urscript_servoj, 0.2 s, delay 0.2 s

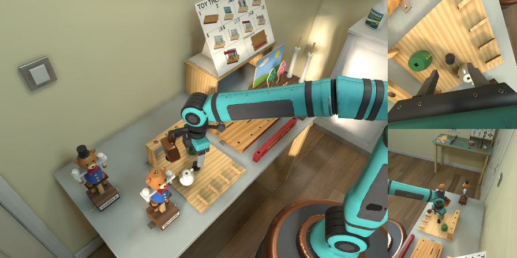R joints -33 1 111 1 67 -43, 549 327 86, 0 2 -100, -97 24 0, 69. Camera 69 709 875, 54 -42 -73, -62 -79 0
servoj([-0.5826, 0.0190, 1.9399, 0.0201, 1.1652, -0.7534])
rq_move(95)

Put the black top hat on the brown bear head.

servoj([-0.5770, 0.0335, 1.9533, 0.0008, 1.1500, -0.7660])
